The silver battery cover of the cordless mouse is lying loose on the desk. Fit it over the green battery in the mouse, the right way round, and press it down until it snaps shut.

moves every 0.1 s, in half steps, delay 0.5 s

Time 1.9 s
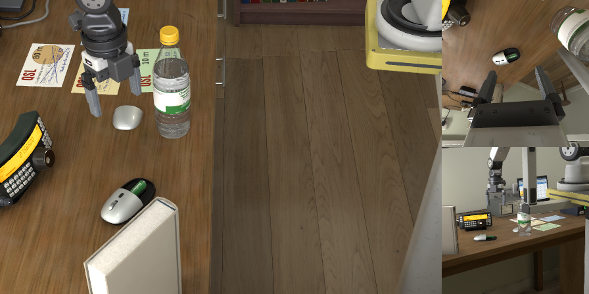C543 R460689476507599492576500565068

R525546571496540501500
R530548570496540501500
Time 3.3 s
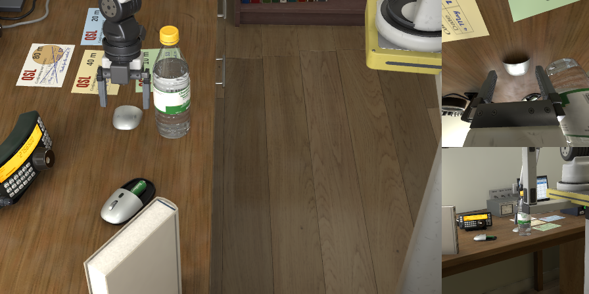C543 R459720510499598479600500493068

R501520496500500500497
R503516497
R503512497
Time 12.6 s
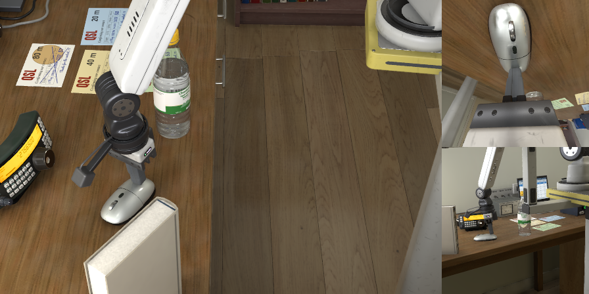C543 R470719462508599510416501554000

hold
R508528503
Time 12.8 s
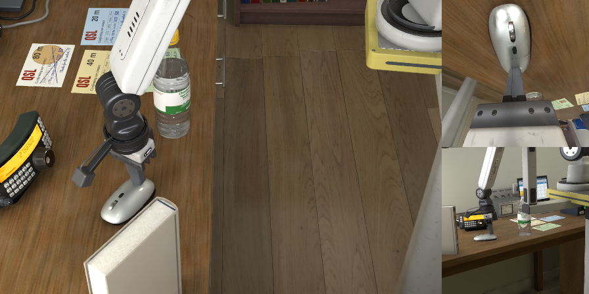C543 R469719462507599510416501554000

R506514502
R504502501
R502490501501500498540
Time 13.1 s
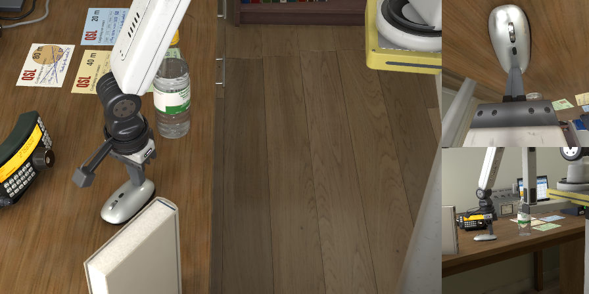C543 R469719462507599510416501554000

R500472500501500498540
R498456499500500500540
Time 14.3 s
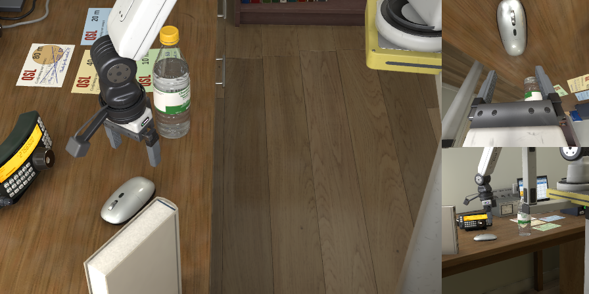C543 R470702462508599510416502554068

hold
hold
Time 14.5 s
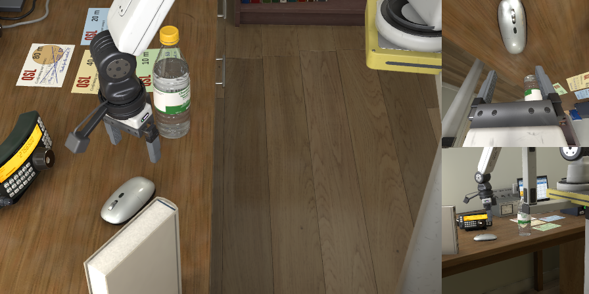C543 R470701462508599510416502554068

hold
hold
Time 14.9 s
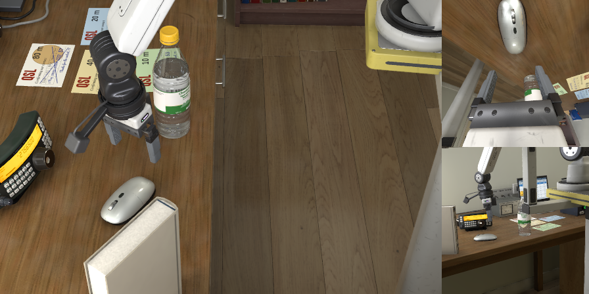C543 R470701462508599510416502554068

hold
hold
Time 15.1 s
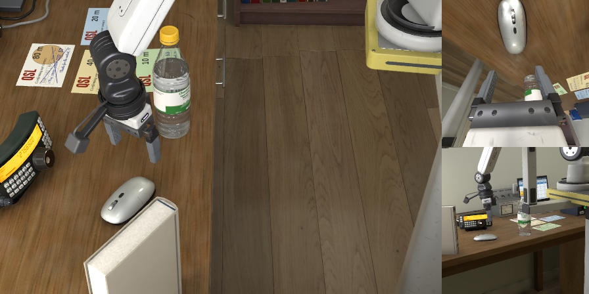C543 R470701462508599510416502554068

done
